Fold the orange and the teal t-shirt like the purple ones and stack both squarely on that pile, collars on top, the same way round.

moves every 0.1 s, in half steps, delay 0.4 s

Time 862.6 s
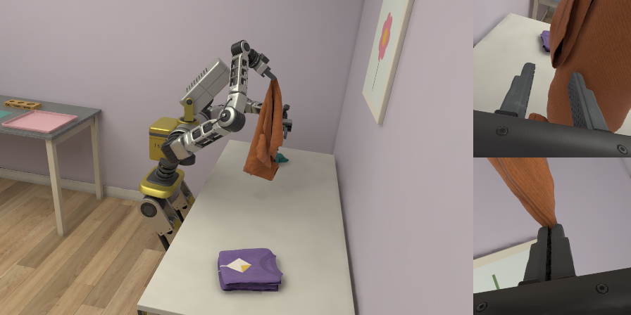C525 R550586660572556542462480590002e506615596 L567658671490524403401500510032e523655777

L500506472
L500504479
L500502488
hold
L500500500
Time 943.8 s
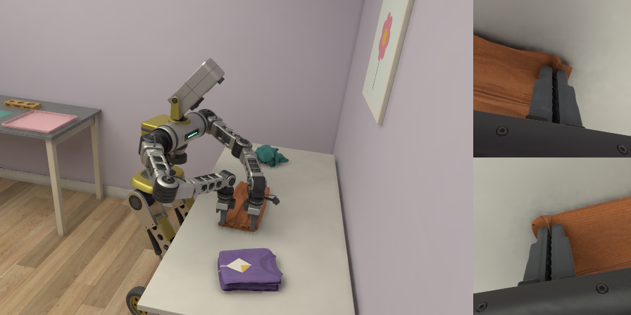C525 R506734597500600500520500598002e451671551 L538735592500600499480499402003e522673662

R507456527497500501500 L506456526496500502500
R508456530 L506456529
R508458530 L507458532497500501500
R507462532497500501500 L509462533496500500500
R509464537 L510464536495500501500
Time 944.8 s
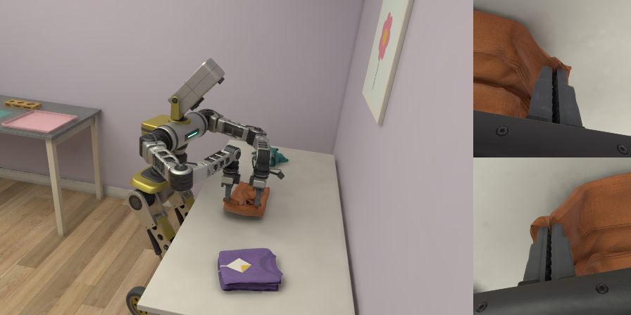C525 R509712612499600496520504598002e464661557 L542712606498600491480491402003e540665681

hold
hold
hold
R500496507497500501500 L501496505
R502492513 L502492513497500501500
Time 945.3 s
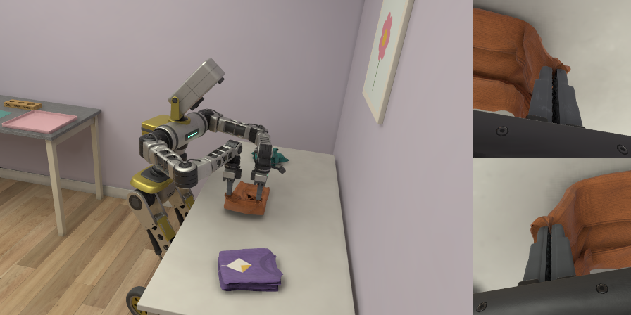C525 R510708615499600497520504598002e468659560 L543709610498600491480491402003e543664686

R505486519 L504486521
R507482525 L506482526497500501500
R507480532498500499500 L507480532497500501500
R509480540 L508478539497500501500
R511480545497500501500 L511478545496500500500
R512480551 L512480551496500500500
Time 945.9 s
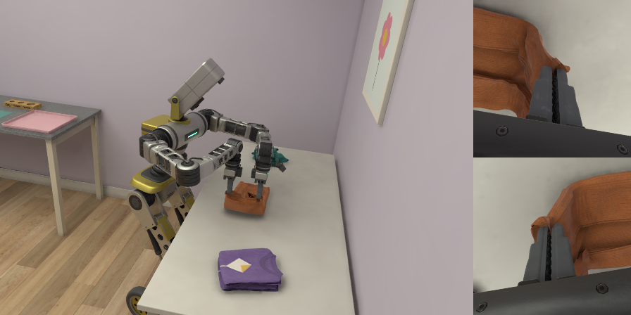C525 R511707618499600496520505598002e471658562 L543707612498599490480489403003e544663689

R513482554 L513484554496500502500
R514488556498500499500 L513490554496500502500
R514494556497500501500 L514496556497500501500
R514500556497500501500 L514500556497500501500
R514504556 L514504556495500501500
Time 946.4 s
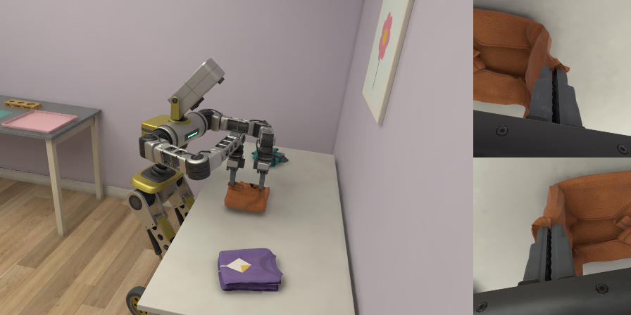C525 R514701629499600494520506598002e479654570 L546701623498599486480486403003e548662702

R514508556498500499500 L512506555
R513512554 L513512554497500501500
R513516554497500501500 L513516554496500502500
R511522553 L514520552495500501500
R512526551 L514524552
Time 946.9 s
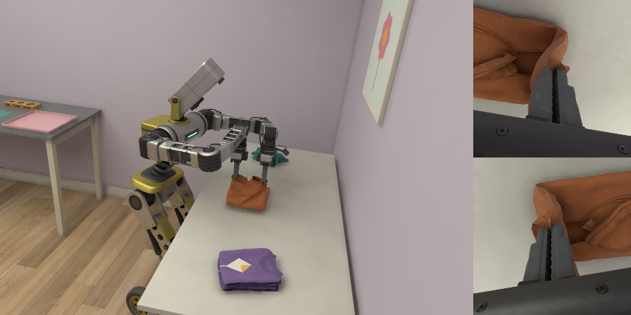C525 R518700644498600492520508598002e489652584 L549700638497598482480482404003e550664719

R511530548498500499500 L511530548496500500500
R511532545 L511534545495500501500
R511536545498500499500 L512536544495500501500
R511540541497500501500 L511540541
R510544536 L509544537497500501500
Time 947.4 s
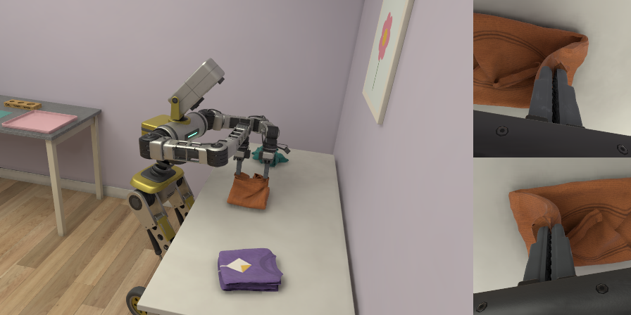C525 R521705659498599490520510597002e495654598 L553705653496598478480478404003e548667735

R507546532 L507546532495500501500
R506546526498500499500 L506546526495500501500
R504544521 L506542522496500500500
R505538515 L505536515496500500500
R503530511 L503532511
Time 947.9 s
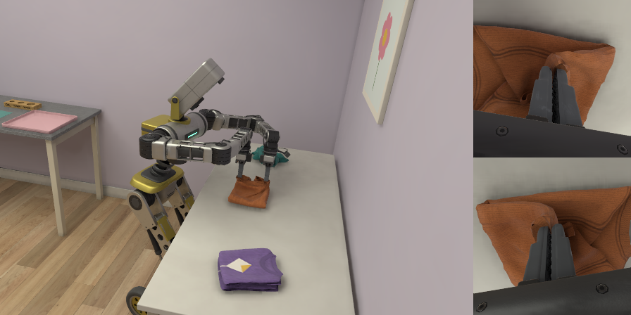C525 R524715671497599488520513597002e498659611 L556715665495596474481474406003e543672749

R500524507497500501500 L502526508
R500518504 L500518504499500502500
L501508503
L500504500
R500500500
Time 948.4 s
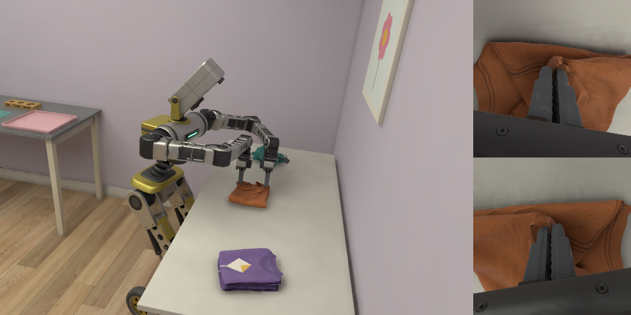C525 R525726676497599487520514597002e499664618 L557726670494595470481469407003e539675755

L500500500
hold
hold
hold
hold
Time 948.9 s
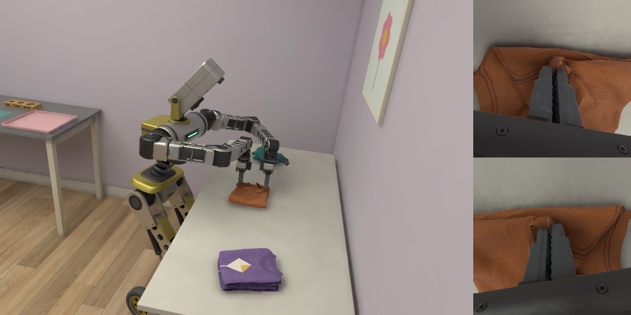C525 R525729677497599486520515597002e498665619 L557729671493595470481469407003e538676756

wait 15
R501496505505500499500 L501496505504500498500
R503494511511500497500 L503494511509500496500
R505496515513500498500 L505496515513500498500
R504500516513500498500 L504500516513500498500
R503504518514500496500 L504504516514500496500
R503508515513500498500 L505508515511500497500
R502508508507500500500 L504506509507500500500
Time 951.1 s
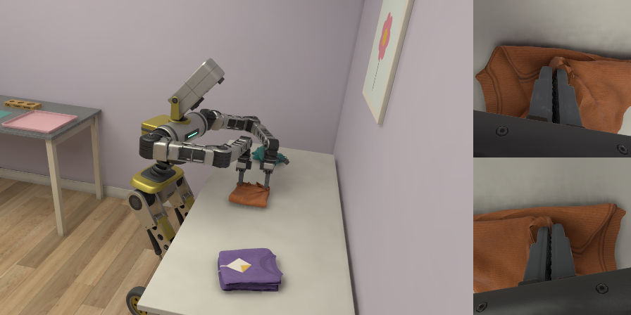C525 R526728678498600491520510598002e498665618 L558728672495596474481473406003e538675756

R502504504503500499500
hold
hold
hold
R500500504503500499525 L500500507500500500524
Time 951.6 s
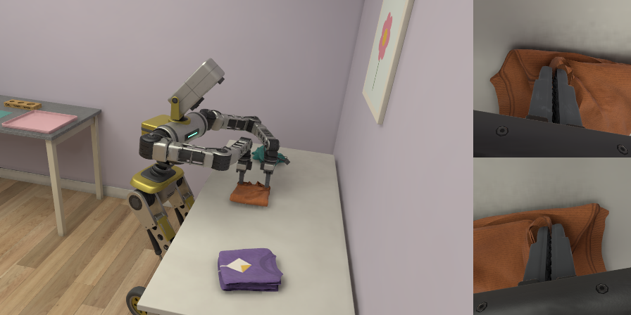C525 R527729682500600500520500598002e498667616 L559729676497598483480483404003e539675754

R501500510505500499500 L503500515
R502498513505500499500 L504498516
R503498511505500499500 L502498513
R501498510507500500500 L501496510
R501498510507500500500 L501494510
R501494510 L502492508
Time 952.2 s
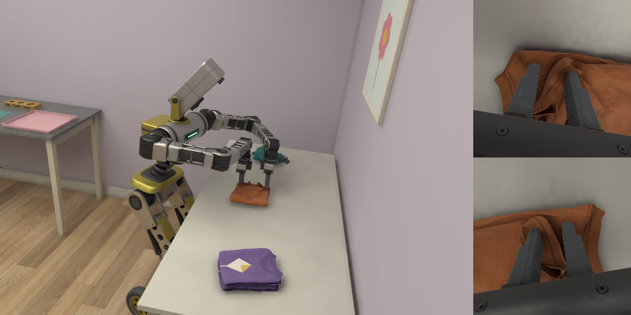C525 R527729683501600502520498598027e498668616 L559729677497598483480483404027e539674755

R502490508503500499500 L502490508
R500488507503500499500 L500486507
R501486505503500499500 L501484505
R501482505503500499500 L501482505
R501478505503500499500 L500482504
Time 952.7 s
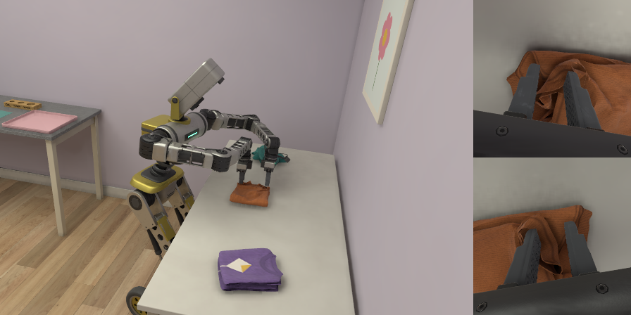C525 R528728686501600507520493598027e498668616 L560728680497598483480483404027e537673758

R501474505504500500500 L499480502
R500476504 L500480500
R498484499503502499500 L503484499
R498492496501506498500 L504492498
R498494492500512500500 L504494493502500501500
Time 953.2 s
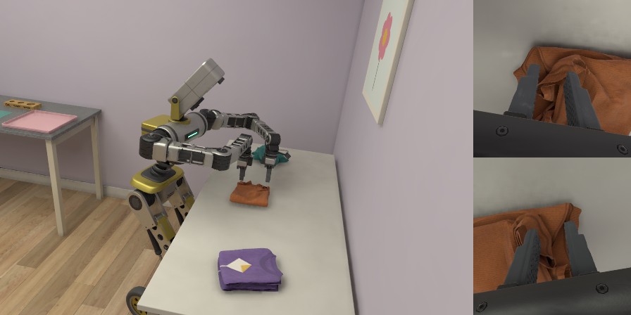C525 R528724687502599510520490597027e498667616 L560723682497598483480483404027e537672759

R496494491499514502500 L502494492
R495492488499516502500 L504492493502500501500
R494492487500518500500 L505492491503500499500
R493490484500522500500 L507490488504502500500
R494488483499524502500 L507490488
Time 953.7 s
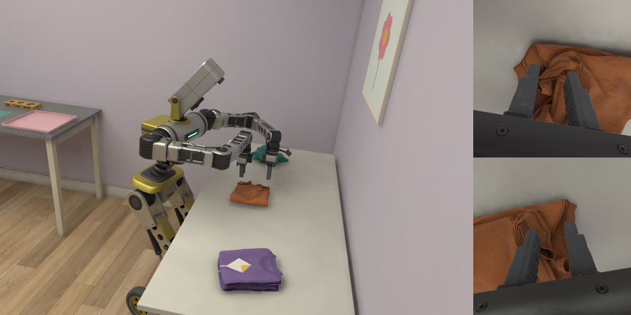C525 R528720687503599512525488596027e498665614 L561720681496599483480483403027e538671758

R492488482499528502500 L507488488503500502500
R490488481499530502500 L508486486503500502500
R491488476499532502500 L507486483503500502500
R491488476499534502500 L507488483506502501500
R491488476499536502500 L506488482506502501500
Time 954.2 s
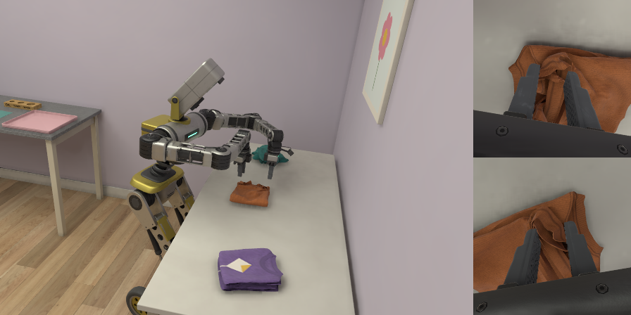C525 R526717683504599511542488590027e498663610 L562717678496599486479486403027e540671754

R491488476499538502500 L506486482506500501500
R492488474499538502500 L506488482503500502500
R491490476499538502500 L507490481503502502500
R491490476499538502500 L506490482505502503500
R491490476499536502500 L503492483506502501500
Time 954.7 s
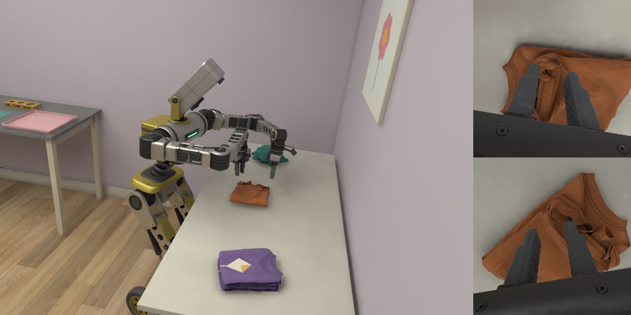C525 R523714677506599508568490572027e497661604 L564713674494599491479490403027e544670747

R492492477497536501500 L501494482504502500500
R493494480499534502500 L503494483504500500500
R495498488499522502500 L502496489503500502500
hold
R500500500
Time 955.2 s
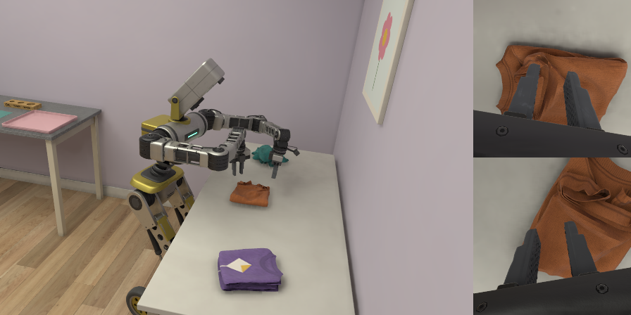C525 R521711670507600505589491544027e496659599 L566711669492600496478494403027e547669739

hold
R499498497500502500500
R498498492499516502500 L501498494502500501500
R495496485499530502500 L501496487504500500500
R493496480499536502500 L498496483506500501500
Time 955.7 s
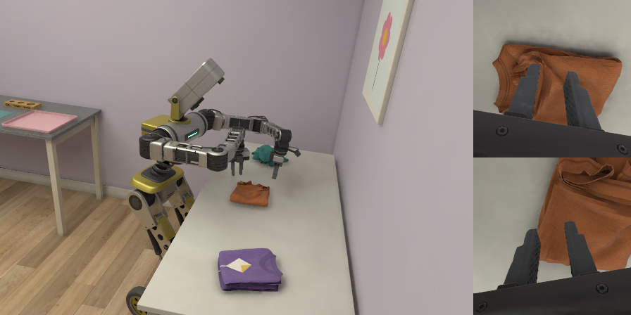C525 R520710667507600503596493528027e495658597 L566710667491600498477496403027e548668735

R494496478499538502500 L497498482506502501500
R496496479499538502500 L497500482
R495498481499536502500 L497500482502500501500
R496500484502536501500 L497502482504500500500
R496500484502538501500 L496502484
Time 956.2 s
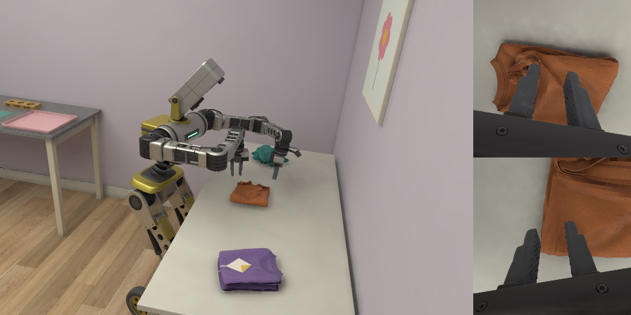C525 R519709664506600501599494510027e494658595 L566709665491600501478499403027e548667732

R496500484504538500500 L494502483504500500500e503486483
R497502485506536501500 L496502484e503484483
R497504485506536501500 L495504481503502499500e502490480
R497504485507536500500 L495506481504502500500e501492478
R496506486507536500500 L495504481e501494478
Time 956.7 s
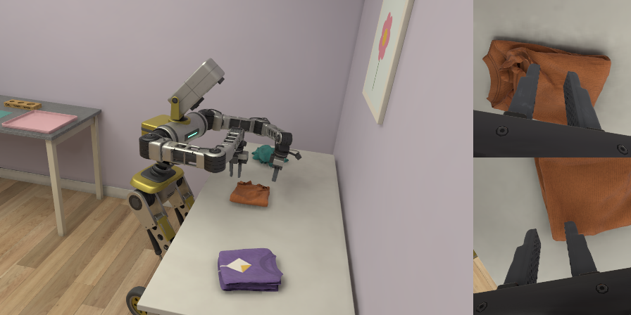C525 R517709659505600500597495474027e493657591 L565709660490599505476502403027e549667726

R499506486506538501500 L494504483503500499500e501498478
R498506487506536501500 L493506484503500499500e501496478
R498506487507536500500 L492508482504500500500e500500477
R499508486507536500500 L492508482
R501510487507536500500 L492508482504502500500
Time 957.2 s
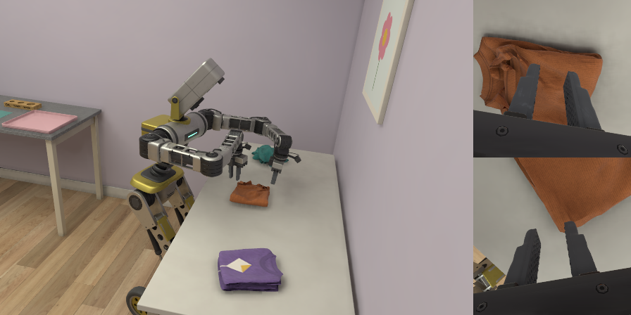C525 R517710655506600505582498443027e490659585 L563710655490599508476506403027e550664720

R500510488506538501500 L491510483
R498512487506538501500 L489510482503500499500
R500512488507536500500 L489512482503500499500
R501512487507536500500 L489512482504500500500
R501514487506536501500 L489514482
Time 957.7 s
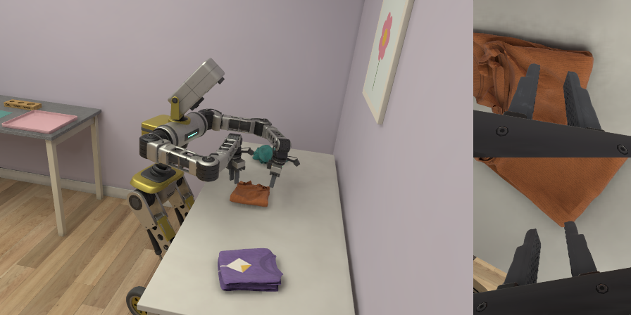C525 R516712652508599509557503418027e487662579 L561712650490599512475509404027e550664714

R502514489506534501500 L488514484503500502500
R502514492504532500500 L488514484504502500500
R502514492504530500500 L490512485
R502512492505528499500 L489512487
R502510492505526499500 L491512488502500501500
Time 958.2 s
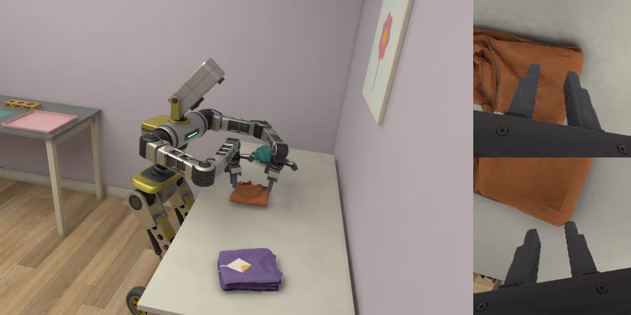C525 R516715648511599512525509404027e483665575 L558715645490598515475512404027e549665708

R501510494504522500500 L491510488
R500510496503520502500 L492510491503500499500
R502510497503516499500 L492510493
R502508497503514499500 L492508493
R500506496502512501500 L496506495502500501500
